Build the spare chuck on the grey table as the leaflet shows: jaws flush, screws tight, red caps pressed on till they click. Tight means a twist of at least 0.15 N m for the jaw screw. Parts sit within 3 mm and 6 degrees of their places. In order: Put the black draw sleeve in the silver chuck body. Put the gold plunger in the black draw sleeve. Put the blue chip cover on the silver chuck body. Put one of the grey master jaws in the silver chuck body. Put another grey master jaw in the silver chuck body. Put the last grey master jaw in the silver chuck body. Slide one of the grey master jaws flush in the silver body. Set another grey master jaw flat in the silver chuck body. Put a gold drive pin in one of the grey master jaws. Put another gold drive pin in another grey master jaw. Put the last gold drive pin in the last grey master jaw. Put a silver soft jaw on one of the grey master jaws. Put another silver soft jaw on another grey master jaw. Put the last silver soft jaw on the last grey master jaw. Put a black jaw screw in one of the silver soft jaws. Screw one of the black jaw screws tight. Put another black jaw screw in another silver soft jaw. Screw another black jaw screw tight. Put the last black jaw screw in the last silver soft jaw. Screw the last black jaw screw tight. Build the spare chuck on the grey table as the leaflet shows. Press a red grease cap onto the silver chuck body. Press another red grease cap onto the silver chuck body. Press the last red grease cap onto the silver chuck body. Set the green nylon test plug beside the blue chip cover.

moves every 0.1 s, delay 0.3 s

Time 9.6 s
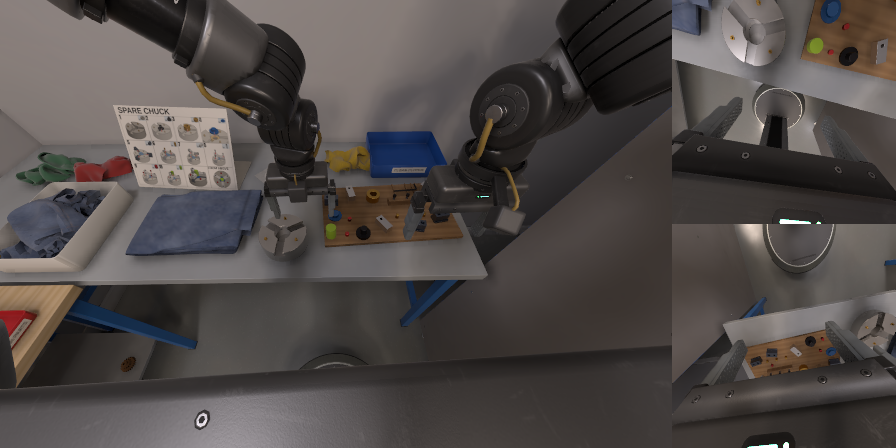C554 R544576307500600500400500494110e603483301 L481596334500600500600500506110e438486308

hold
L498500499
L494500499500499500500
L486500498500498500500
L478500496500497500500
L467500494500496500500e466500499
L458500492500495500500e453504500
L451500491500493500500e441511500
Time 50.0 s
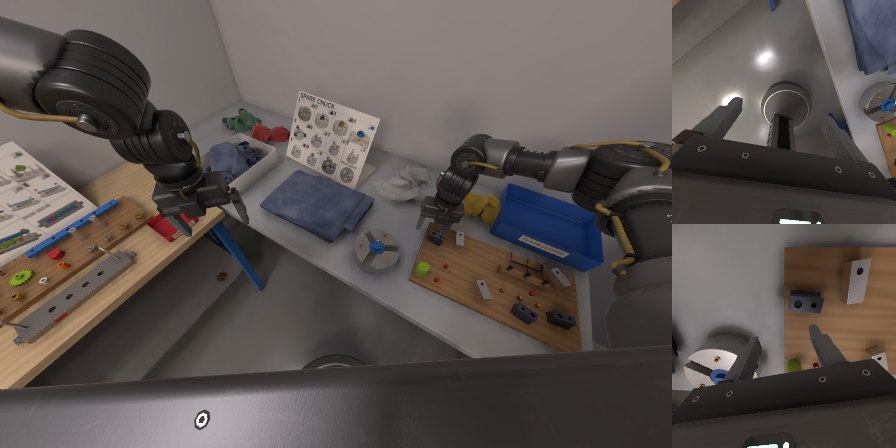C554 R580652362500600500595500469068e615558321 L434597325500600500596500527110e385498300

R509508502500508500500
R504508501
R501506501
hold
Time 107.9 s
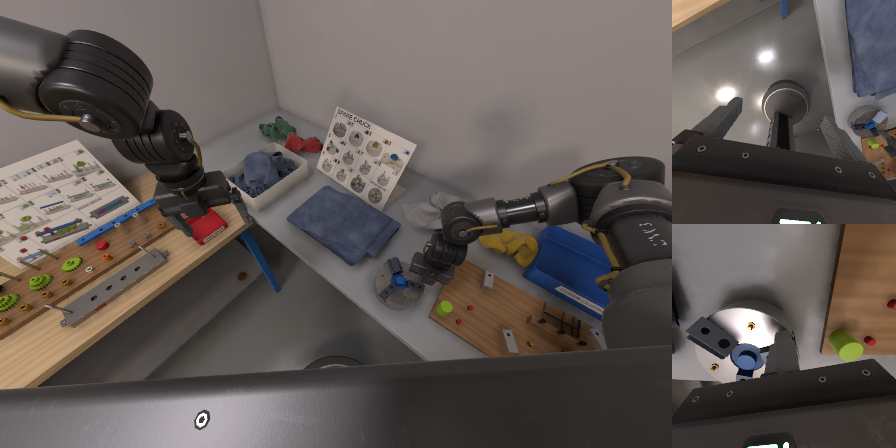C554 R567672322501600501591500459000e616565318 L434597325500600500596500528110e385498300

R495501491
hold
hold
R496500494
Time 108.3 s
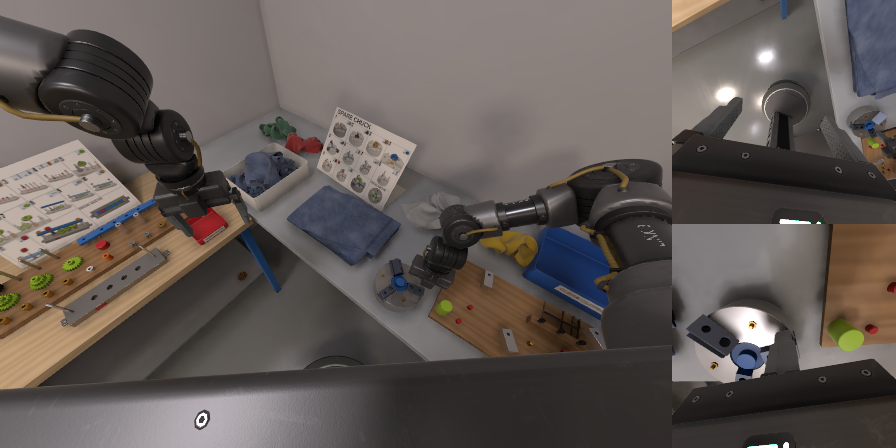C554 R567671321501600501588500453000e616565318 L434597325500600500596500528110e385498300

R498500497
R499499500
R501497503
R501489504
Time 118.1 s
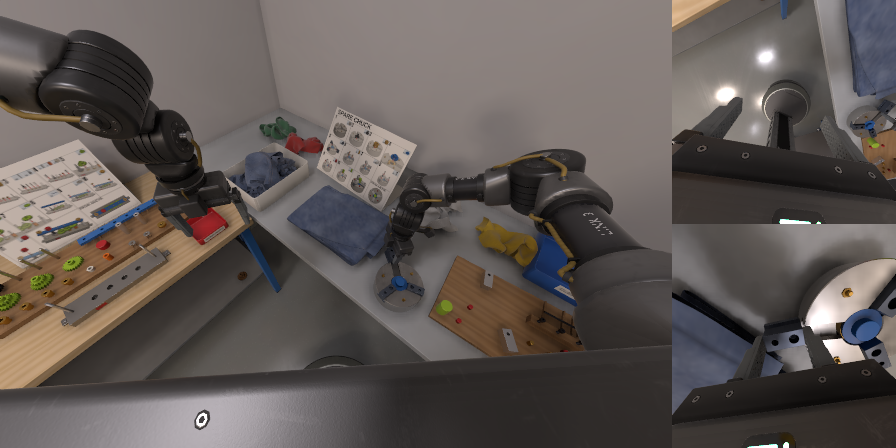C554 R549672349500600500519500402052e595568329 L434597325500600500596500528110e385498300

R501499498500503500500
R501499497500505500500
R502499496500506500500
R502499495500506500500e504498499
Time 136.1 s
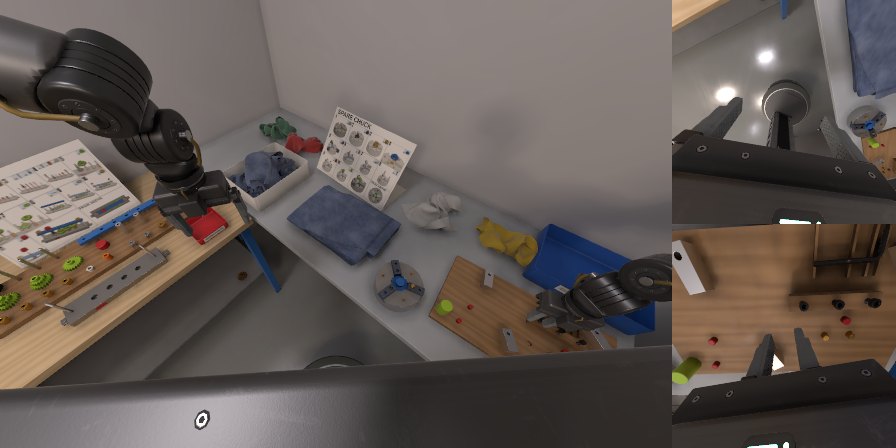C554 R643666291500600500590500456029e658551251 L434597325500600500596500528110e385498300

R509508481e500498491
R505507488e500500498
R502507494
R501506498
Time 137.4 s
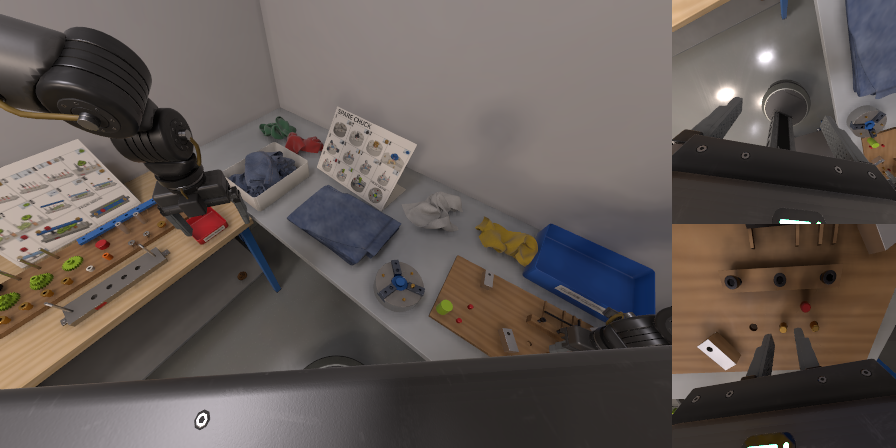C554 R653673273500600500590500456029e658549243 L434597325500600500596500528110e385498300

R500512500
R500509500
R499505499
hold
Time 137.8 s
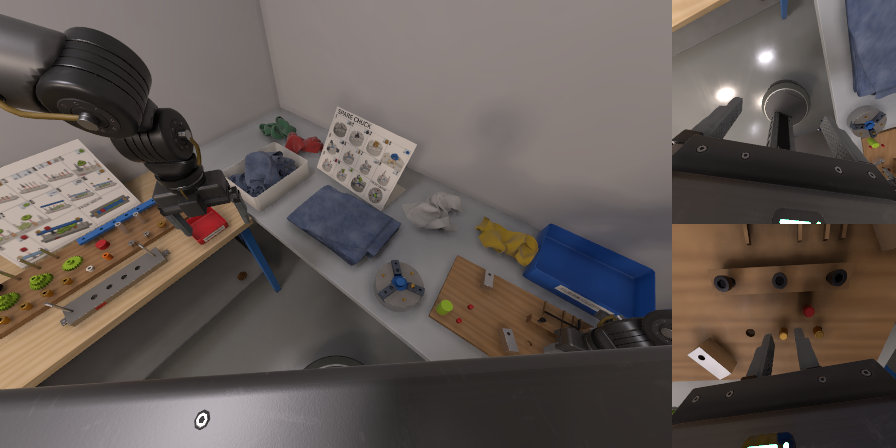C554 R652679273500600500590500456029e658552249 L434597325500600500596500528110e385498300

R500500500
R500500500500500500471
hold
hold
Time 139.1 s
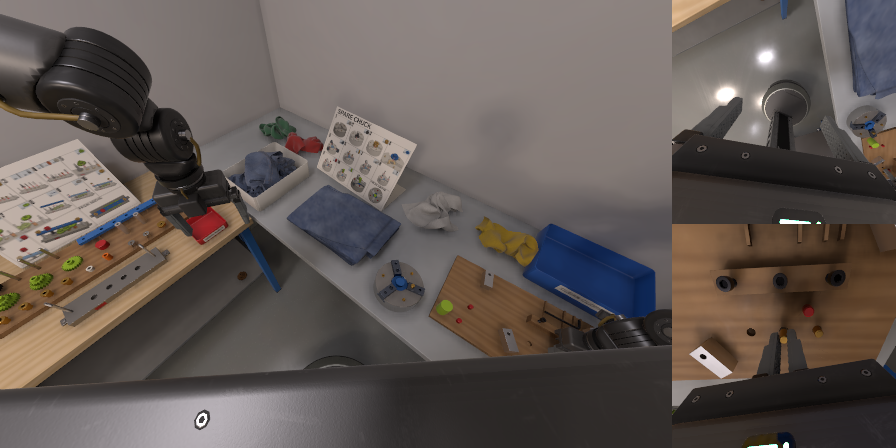C554 R652675274500600500590500456011e658550245 L434597325500600500596500528110e385498300

R486482531
R483484536
R479486540
R476488541
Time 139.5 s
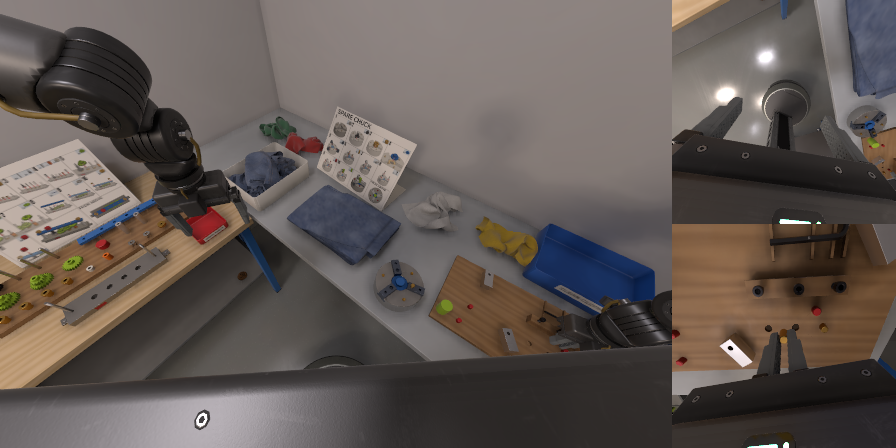C554 R649667281500600500590500456011e658548244 L434597325500600500596500528110e385498300

R474491539
R473492537
R473493535
R472494532
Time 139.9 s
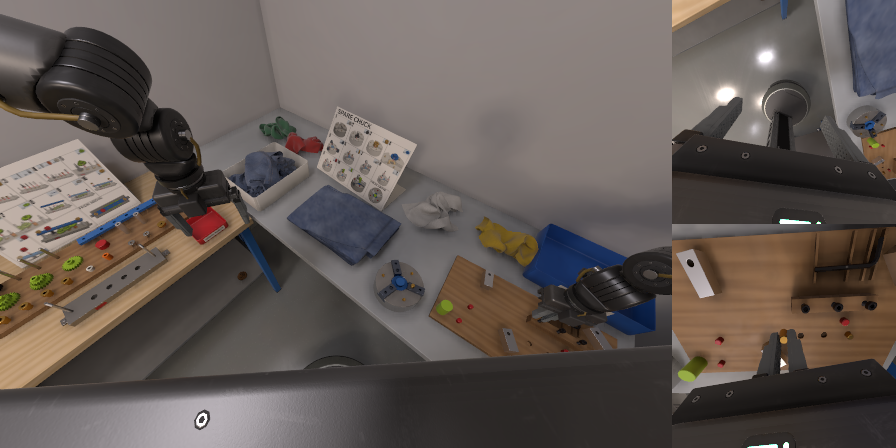C554 R641662297500600500590500456011e658551252 L434597325500600500596500528110e385498300

R471495529
R469496527
R469496525e488504533
R468497522e486503534
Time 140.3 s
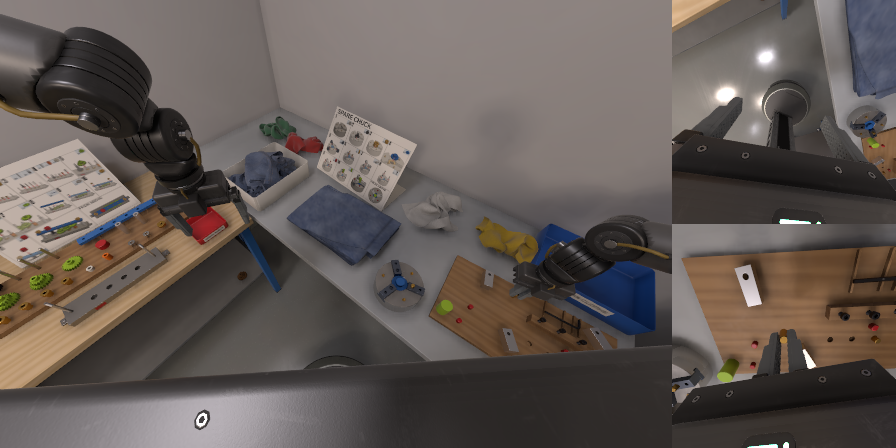C554 R629659311500600500590500456011e655555266 L434597325500600500596500528110e385498300

R467497520
R466498517
R465498514
R463499512
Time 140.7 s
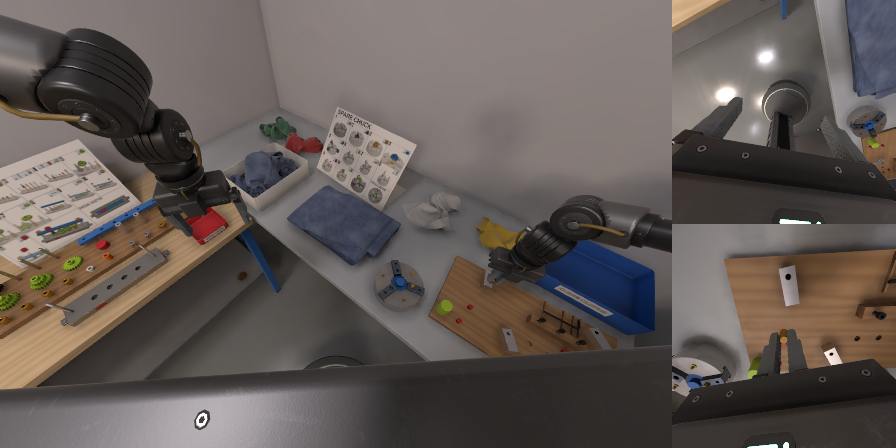C554 R616658321500600500590500456011e650557279 L434597325500600500596500528110e385498300

R463499510
R462499508
R461500505
R460500503
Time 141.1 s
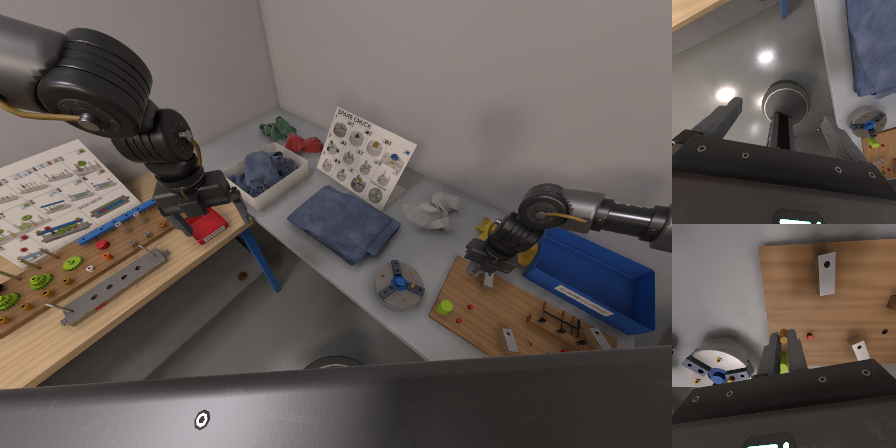C554 R601657327500600500590500456011e644560291 L434597325500600500596500528110e385498300

R459500500e475504528
R457500497
R456501495
R455501493e466501530
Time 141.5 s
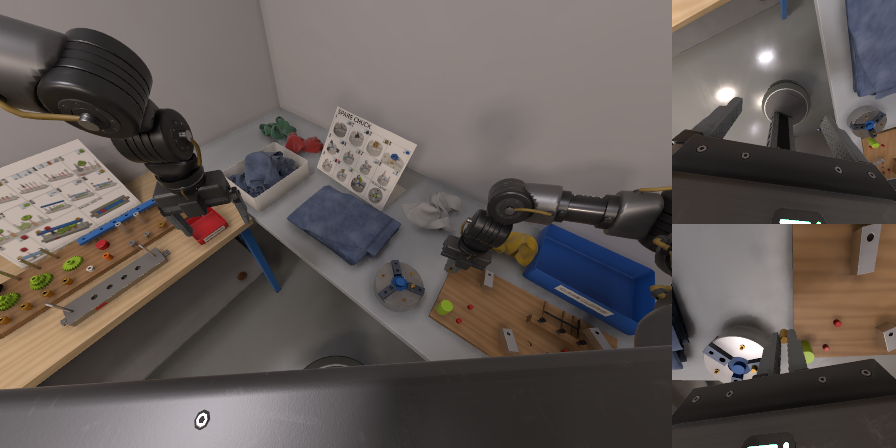C554 R583657329500600500590500456011e633563305 L434597325500600500596500528110e385498300

R455502490e463500530
R455502488e459503528
R457503486e459503525
R460503486e459501523
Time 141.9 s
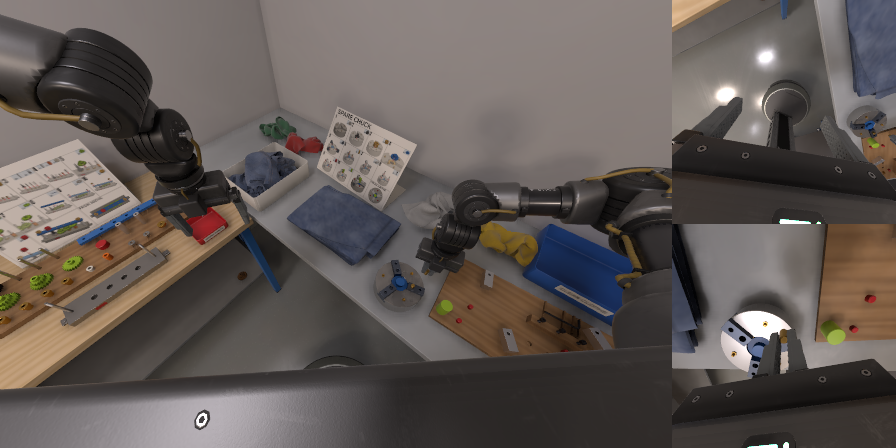C554 R567658326500600500590500456011e623564314 L434597325500600500596500528110e385498300

R466505487e463503518
R473506489e472508511
R482507492
R489508495
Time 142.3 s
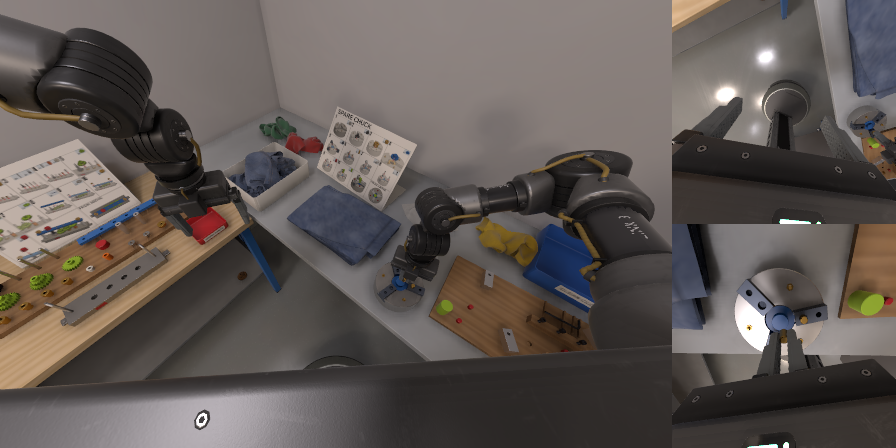C554 R548659320500600500590500456011e603565327 L434597325500600500596500528110e385498300

R495509498
R499509499
R500506500
hold
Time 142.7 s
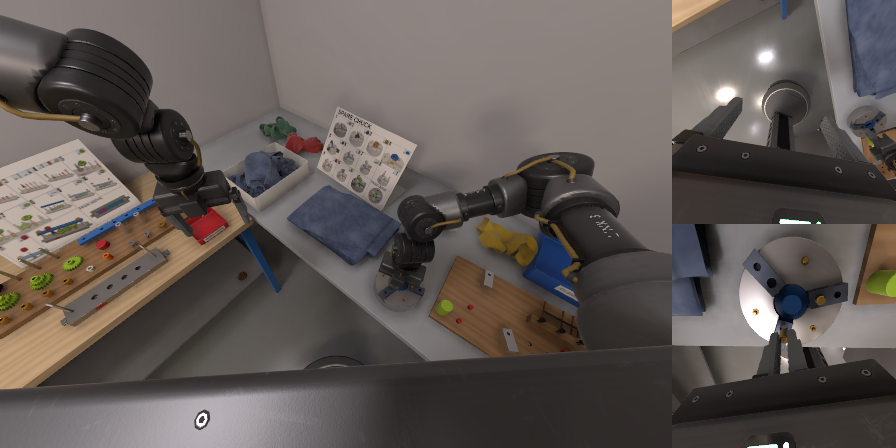C554 R542663318500600499590500456011e597569328 L434597325500600500596500528110e385498300

hold
hold
hold
hold
hold
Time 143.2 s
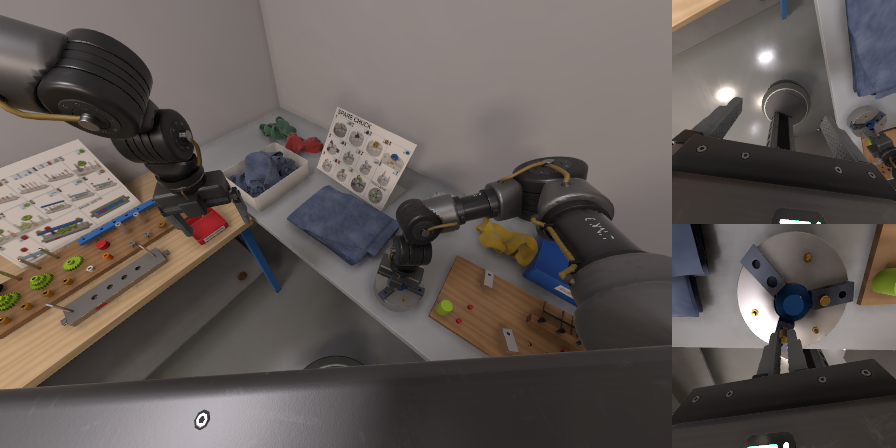C554 R542665318500600500590500456011e597570328 L434597325500600500596500528110e385498300

R501500500
hold
R501502499
R501504499
R500506500
R500506500
R500506500
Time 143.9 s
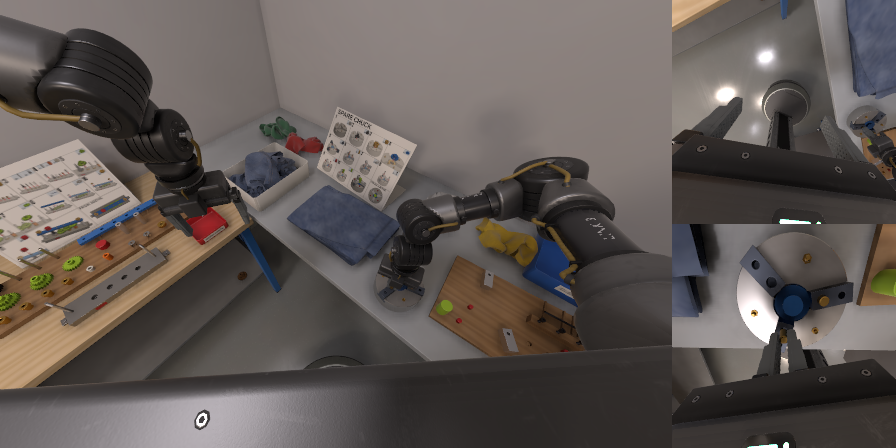C554 R543665318500600500590500456011e597571328 L434597325500600500596500528110e385498300

R500506500
R500506500
hold
R500500500
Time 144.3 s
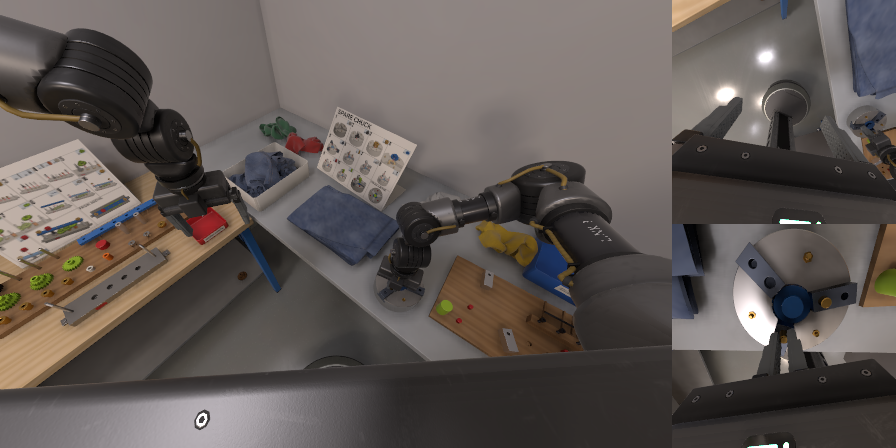C554 R543668318500600499590500456011e597573327 L434597325500600500596500528110e385498300

hold
hold
hold
hold
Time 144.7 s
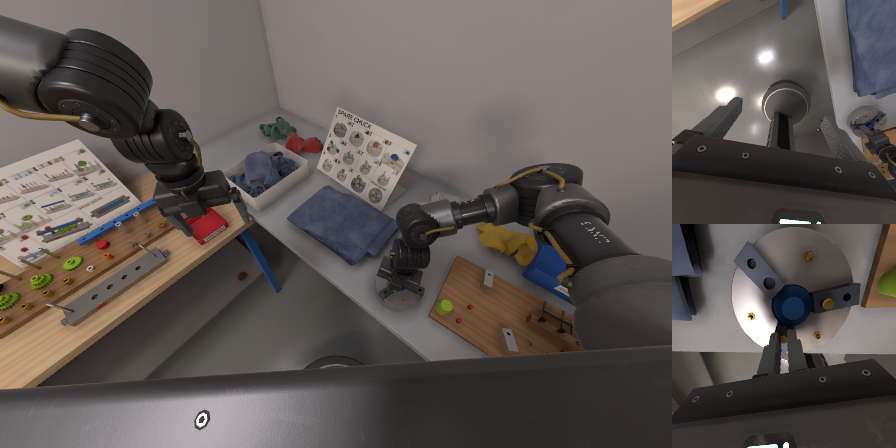C554 R543669318500600500590500456011e597573327 L434597325500600500596500528110e385498300

hold
R500500500500500500510
R500500500500500500509
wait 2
R500499499
R500492499
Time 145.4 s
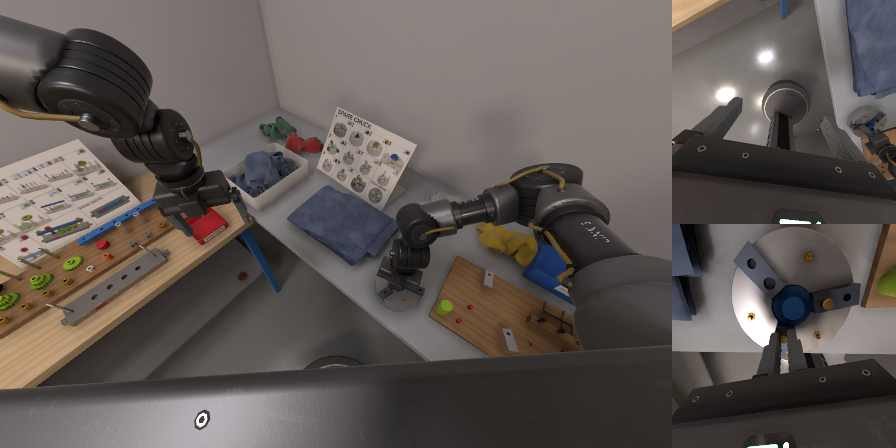C554 R543669318500600499590500456014e597573327 L434597325500600500596500528110e385498300

R501482500
R503477502
R506477503e504477504
R513480505e509472502
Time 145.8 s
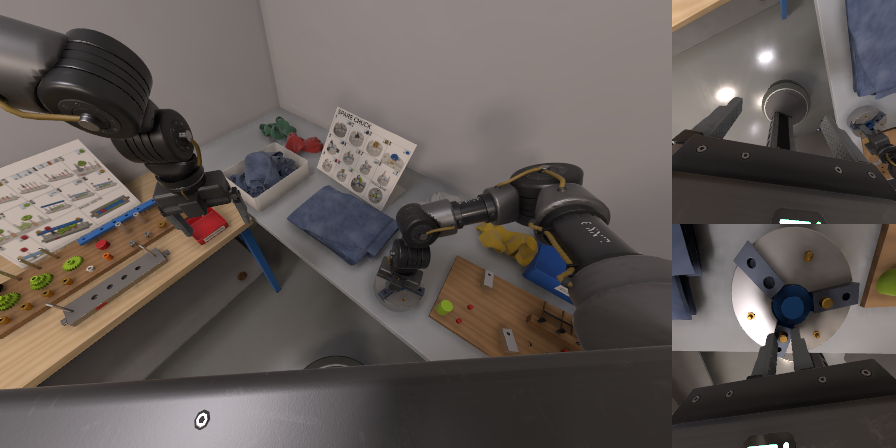C554 R543667318500600499590500456020e597573327 L434597325500600500596500528110e385498300

R522483508e517473497
R531487511e531480489
R538490513500500500503
R544493514
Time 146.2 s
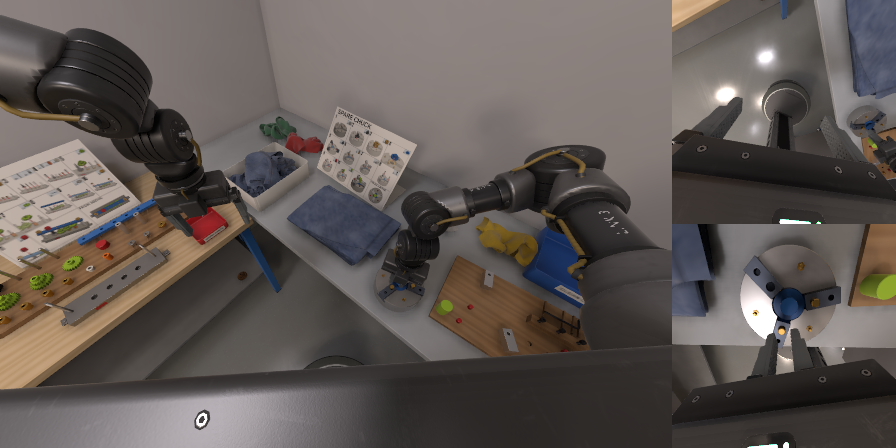C554 R547658319500600500590500456020e602561328 L434597325500600500596500528110e385498300

R547496513
R548498511
R547498508
R546499506
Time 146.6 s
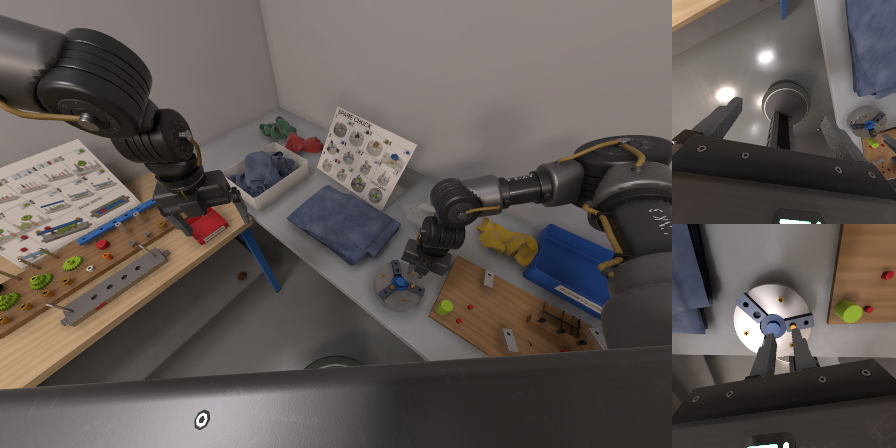C554 R560654324500600500590500456023e614557322 L434597325500600500596500528110e385498300

R544501504
R543503502e524496474
R542503500e522496474
R541504497e521495474
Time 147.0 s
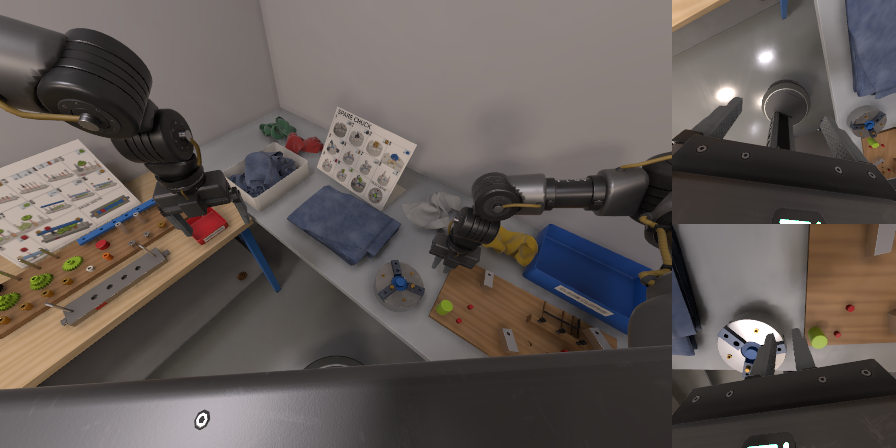C554 R582653328500600500590500456023e633554307 L434597325500600500596500528110e385498300

R540504494500500500503e520499472
R540505492e519499472
R539505490
R538506487
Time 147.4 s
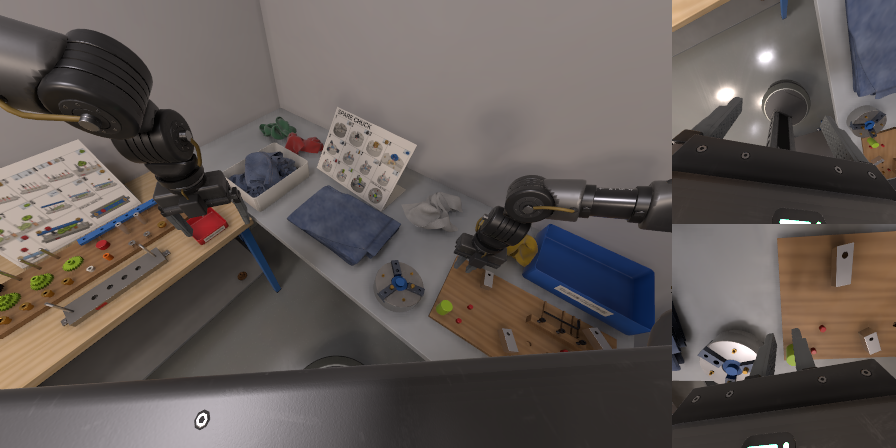C554 R599655328500600500590500456023e642553296 L434597325500600500596500528110e385498300

R536505485
R535506483
R534506481
R534506478
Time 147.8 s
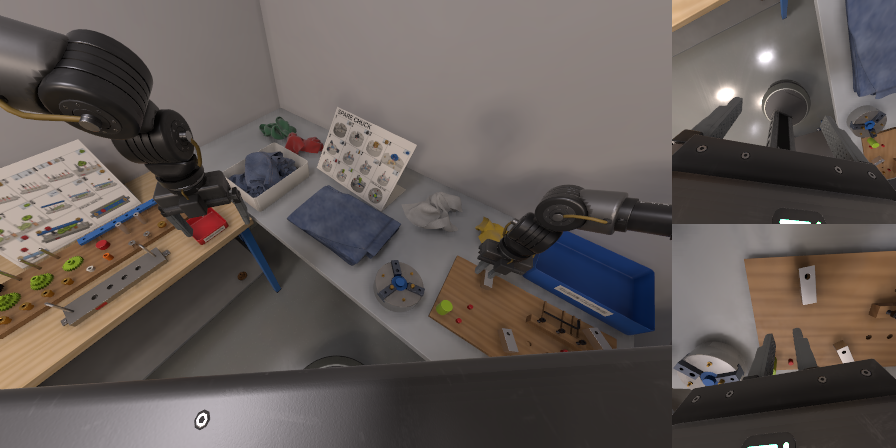C554 R613657324500600500590500456026e647553287 L434597325500600500596500528110e385498300

R532507476
R531507473
R530507472500500500503
R529507469
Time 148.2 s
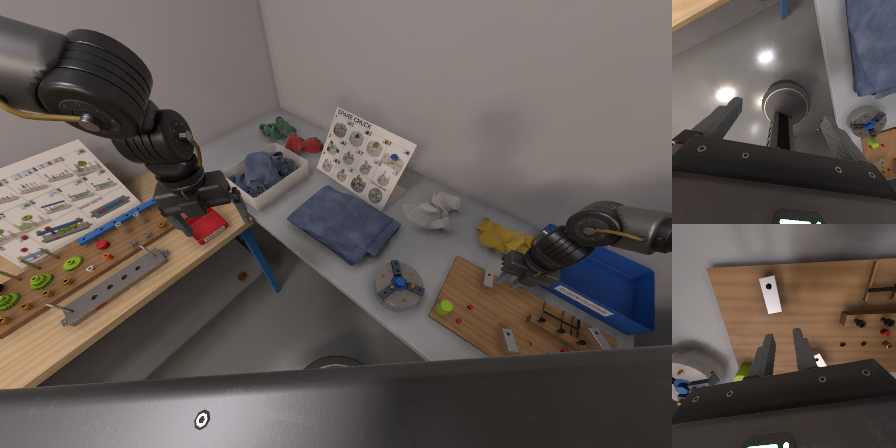C554 R630660315500600500590500456026e654553271 L434597325500600500596500528110e385498300

R528507467
R527507464
R526507462
R525507459
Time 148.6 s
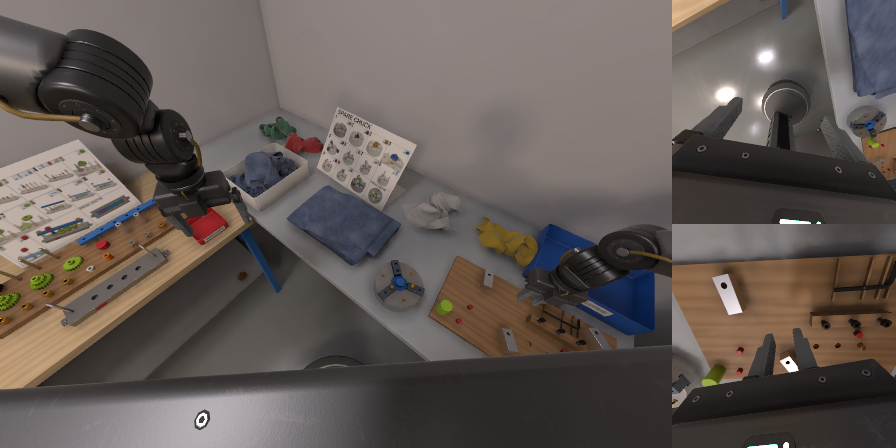C554 R641663305499600500590500456026e656552261 L434597325500600500596500528110e385498300

R524508457
R522508457
R520508459
R516508464
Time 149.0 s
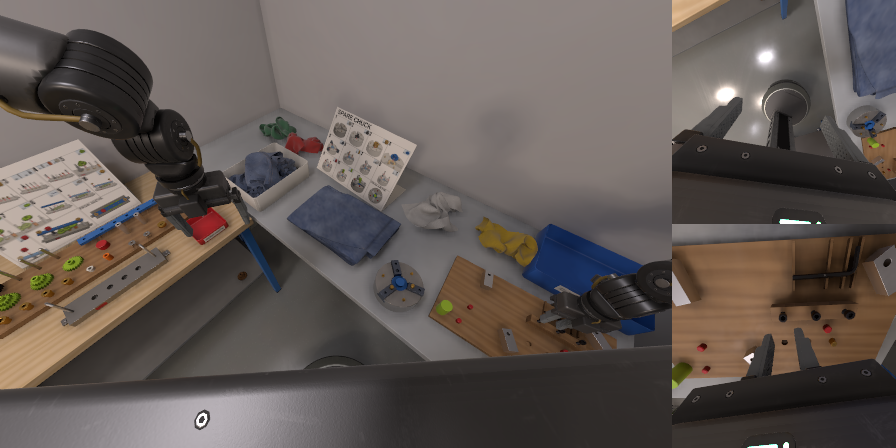C554 R652666289500600500590500456029e658551248 L434597325500600500596500528110e385498300

R512508471
R508508480
R505507487e501498501
R502507494e501499506
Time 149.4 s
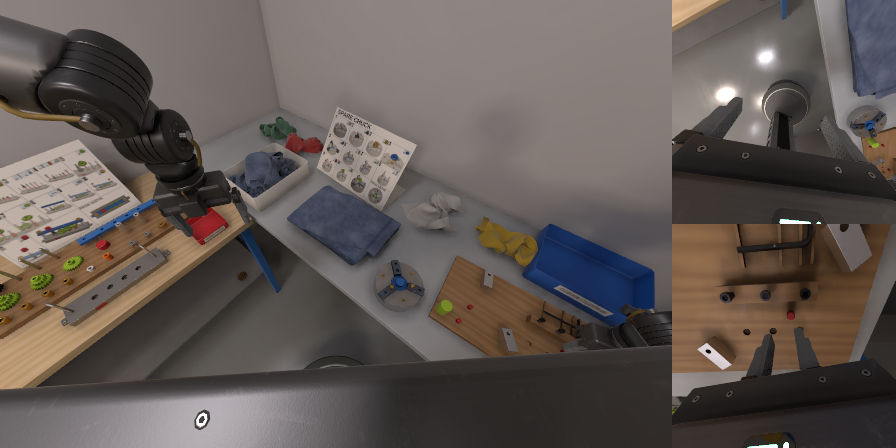C554 R660669272500600500590500456029e658548238 L434597325500600500596500528110e385498301

R501506498e501500508
R500504501e501500506
hold
hold
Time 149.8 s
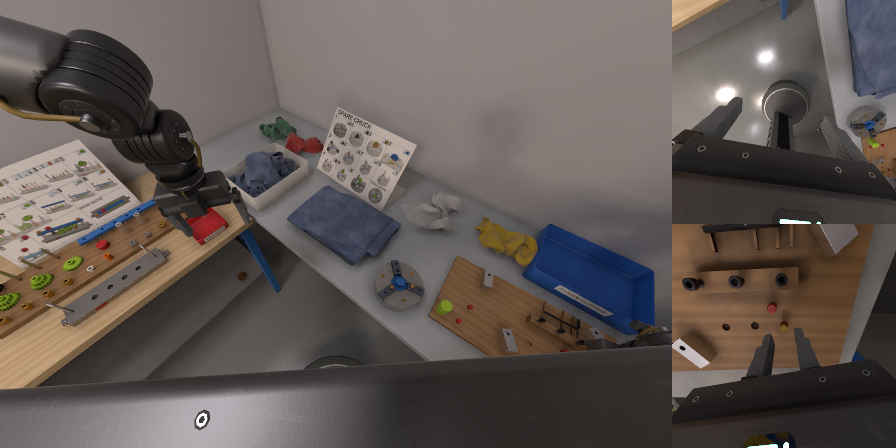C554 R662672266500600500590500456029e658547238 L434597325500600500596500528110e385498300

hold
hold
R500505500
R499511500
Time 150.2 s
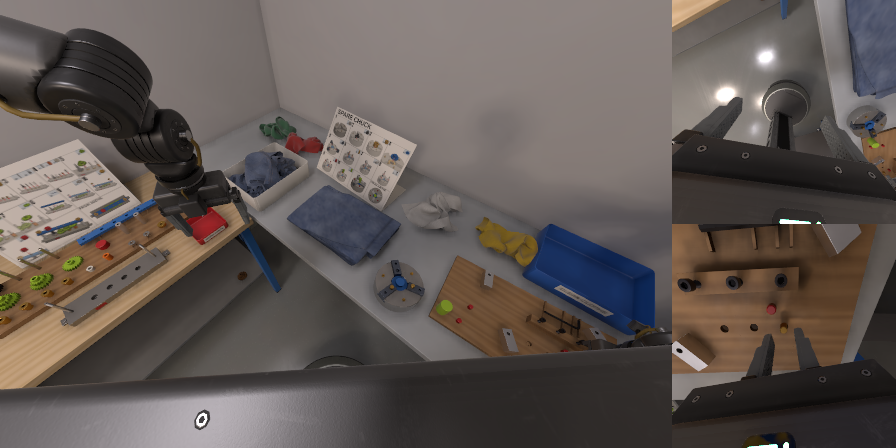C554 R663673266500600500590500456029e658547239 L434597325500600500596500528110e385498300

R499514500
R500514500
R500512500
R499509500
R499505499
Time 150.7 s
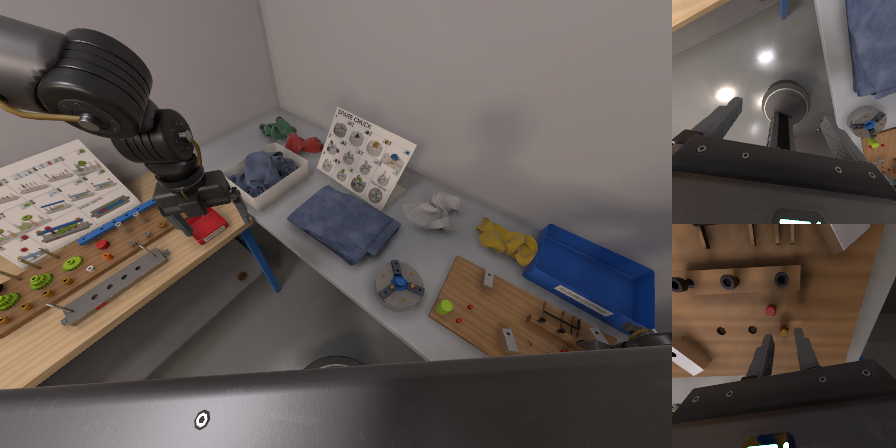C554 R662678266500600500590500456029e658550244 L434597325500600500596500528110e385498300

hold
hold
R500500500500500500471
hold
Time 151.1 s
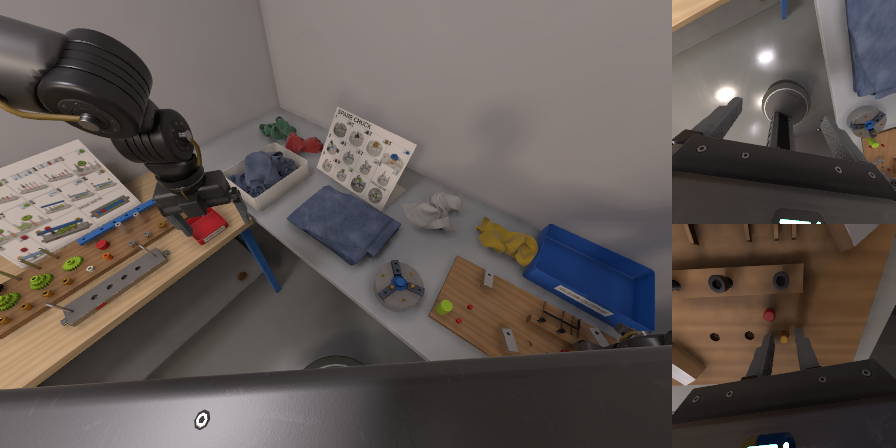C554 R662681266500600500590500456029e658552246 L434597325500600500596500528110e385498300

hold
hold
hold
hold
hold
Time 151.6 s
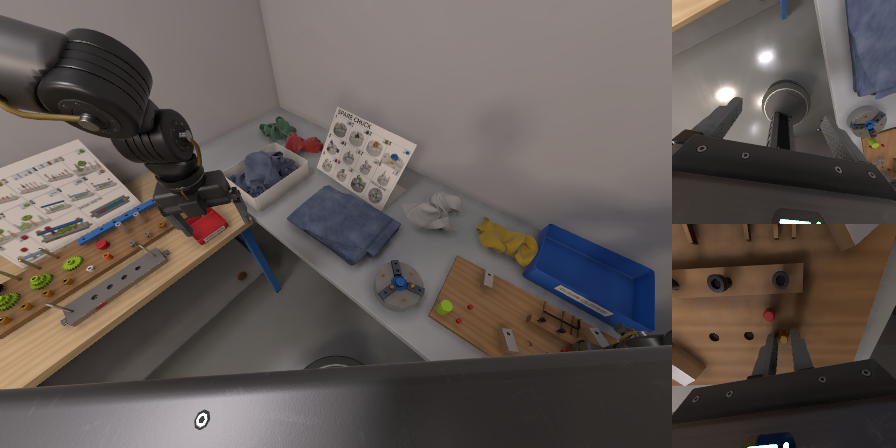C554 R662681266500600500590500456012e658552247 L434597325500600500596500528110e385498300

hold
R500493500
R500486500
R500479500e501486485 Le500500500
R500477500
R498477502
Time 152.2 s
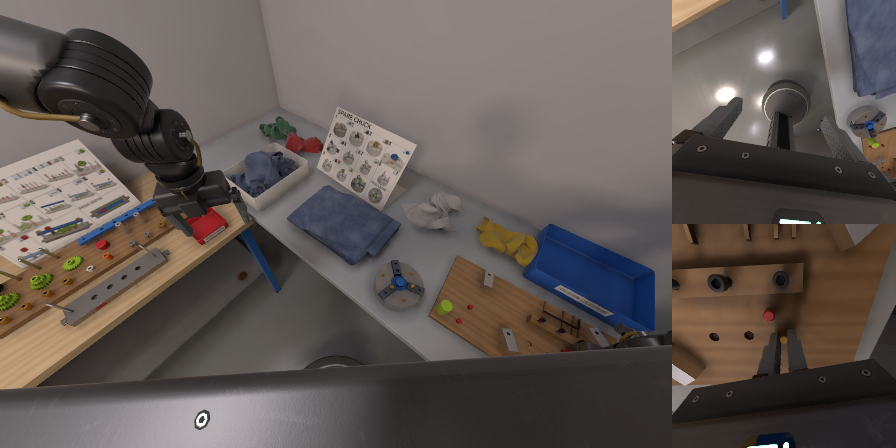C554 R662680266500600500590500456011e658551246 L434597325500600500596500528110e385498300

R494480508
R490483514
R485485521500500500500
R478487528
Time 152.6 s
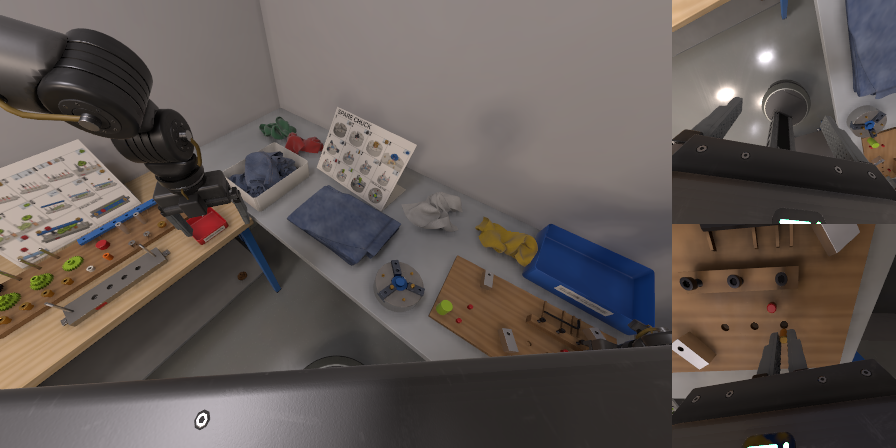C554 R662671267500600500590500456011e658545239 L434597325500600500596500528110e385498300

R472488534
R468490538
R464492541500500500500
R462493540
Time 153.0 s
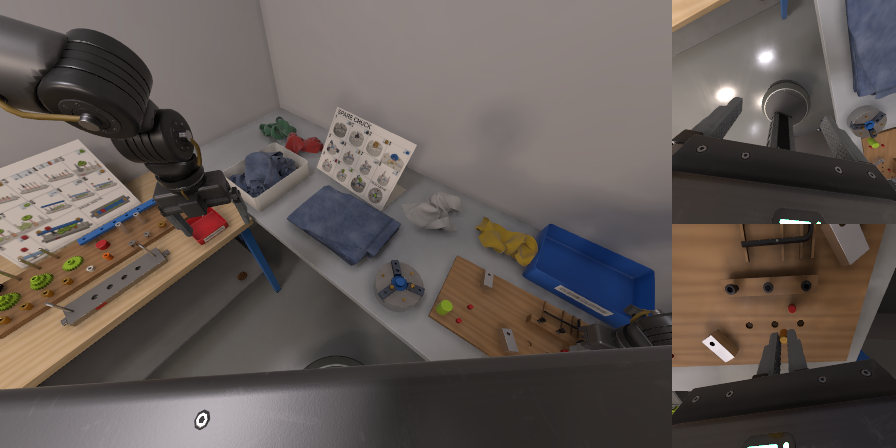C554 R656665275500600500590500456011e658544239 L434597325500600500596500528110e385498300

R461494539
R461495536
R459496535
R458496532
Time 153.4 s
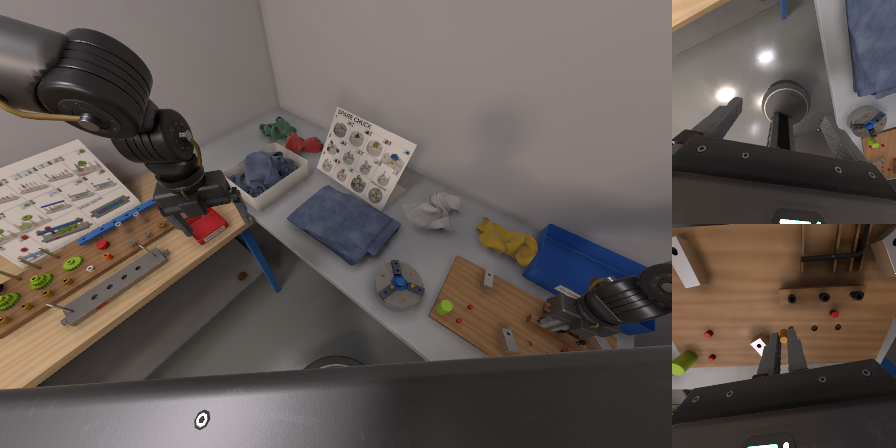C554 R642661291500600500590500456011e658549249 L434597325500600500596500528110e385498300

R457497530e488512543
R456497529
R455498528
R454499525
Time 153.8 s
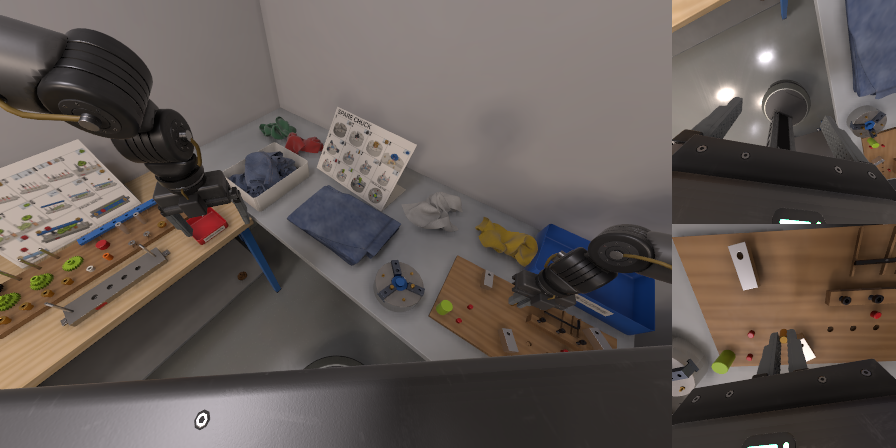C554 R625659305500600500590500456011e655556264 L434597325500600500596500528110e385498300

R452499525
R452499522
R450499520
R450500518e467508543
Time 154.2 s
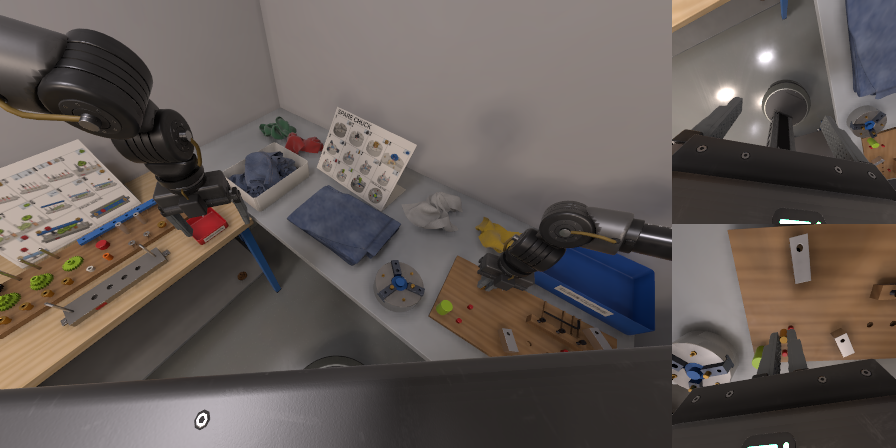C554 R604658318500600500590500456011e646562287 L434597325500600500596500528110e385498300

R449501517e463503544
R448501516e459501543
R448501514e456500540
R450502511e455496537
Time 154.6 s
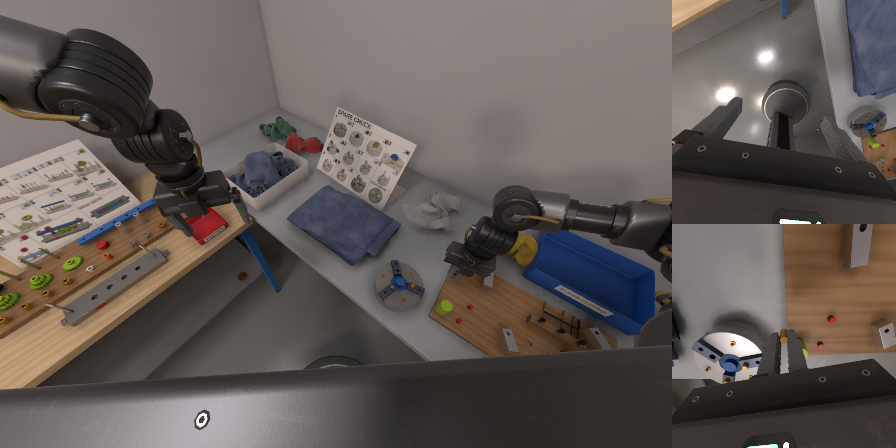C554 R586658325500600500590500456011e636565301 L434597325500600500596500528110e385498300

R453503508e457498531
R461504506
R469506504
R479507503
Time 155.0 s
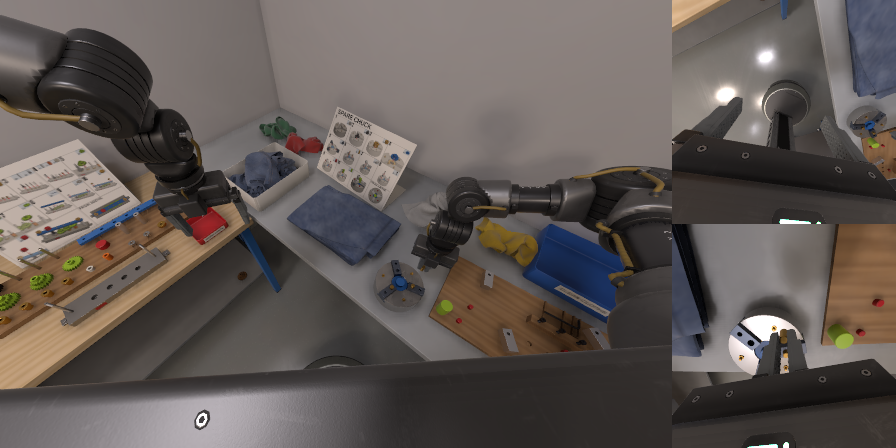C554 R562659331500600500590500456011e614565321 L434597325500600500596500528110e385498300

R488508501
R495508500
R499508500
R500506500
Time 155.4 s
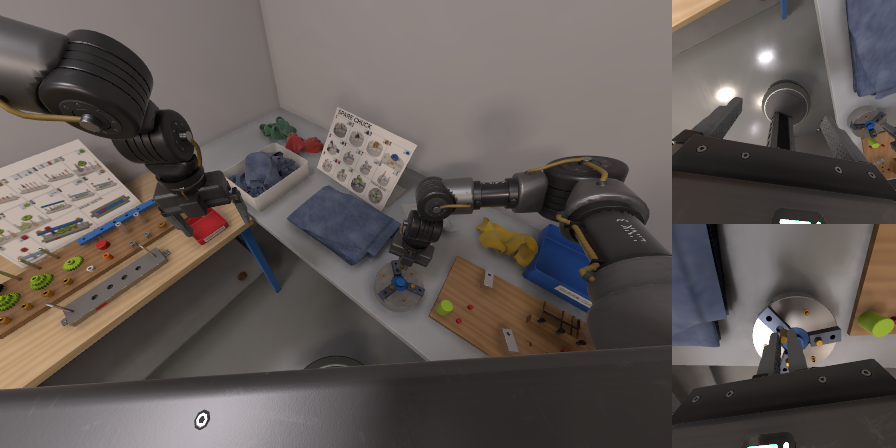C554 R551662333500600500590500456011e606567325 L434597325500600500596500528110e385498300

hold
hold
hold
hold
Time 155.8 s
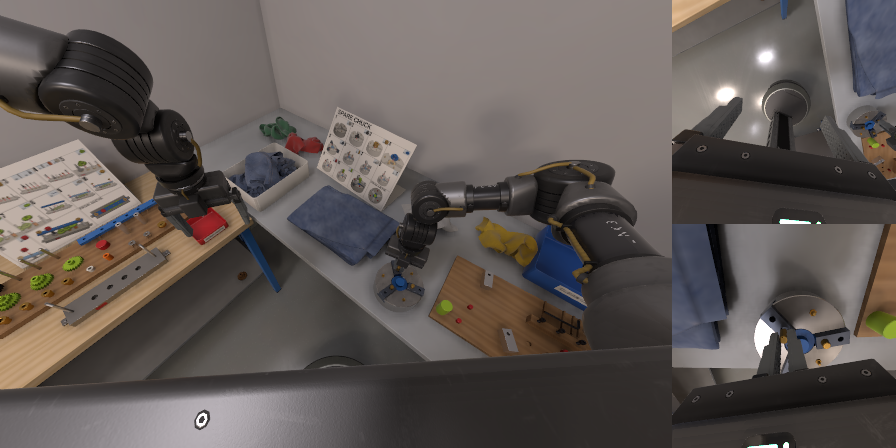C554 R550665333500600500590500456011e604570325 L434597325500600500596500528110e385498300

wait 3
R501501499
R501502499
R500504499
R500505500
R500506500
R500506500
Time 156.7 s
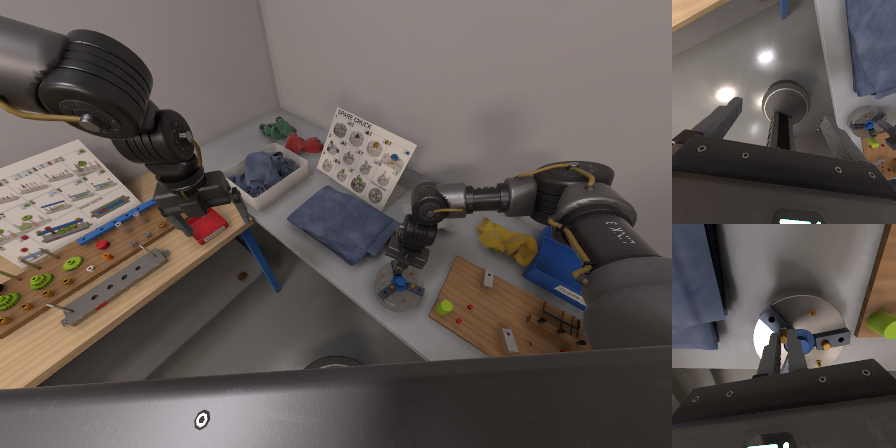C554 R550666333500600500590500456011e604570325 L434597325500600500596500528110e385498300

R500506500
R500506500
hold
R500500500
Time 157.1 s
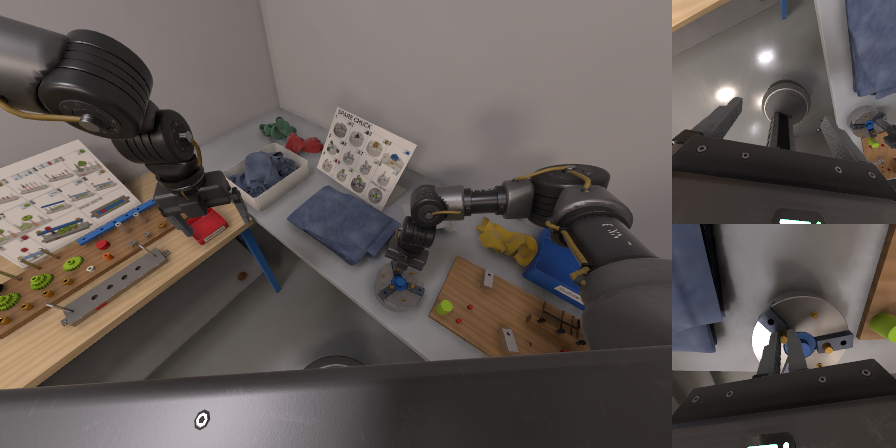C554 R550668333500600500590500456011e604572324 L434597325500600500596500528110e385498300

hold
hold
hold
hold
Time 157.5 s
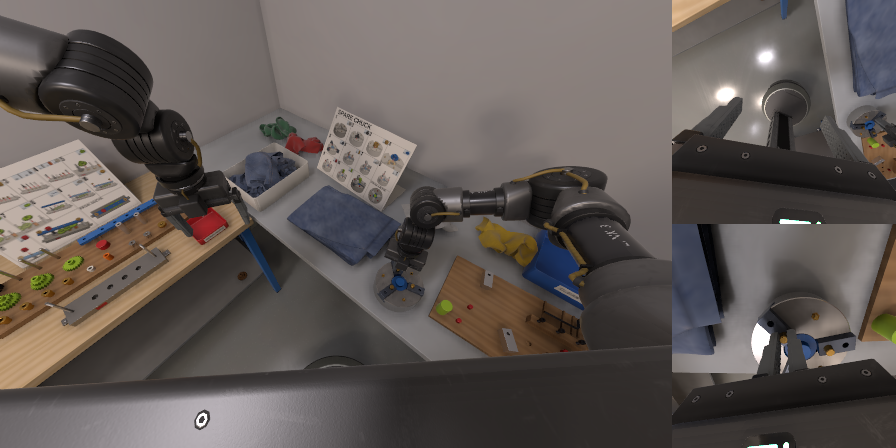C554 R550669333500600500590500456011e604573325 L434597325500600500596500528110e385498301

hold
R500500500500500500510
R500500500500500500509
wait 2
R500499499
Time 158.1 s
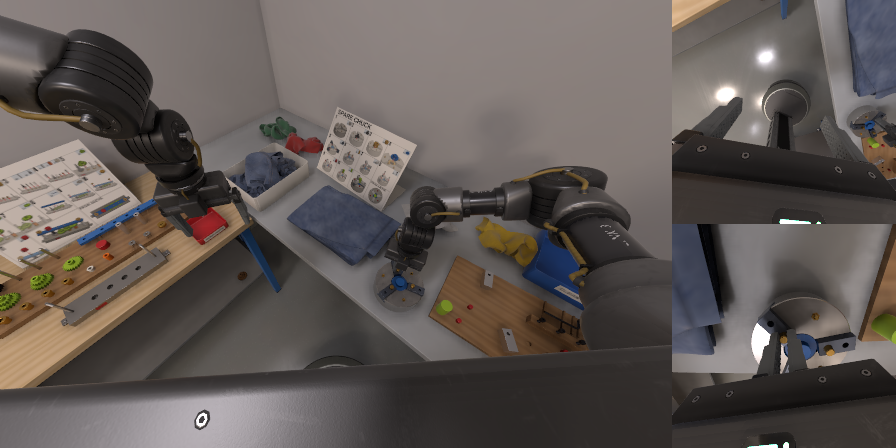C554 R550669333500600500590500456020e604572324 L434597325500600500596500528110e385498300

R500491499
R500481500
R503477500
R507479500500500500503e508481501
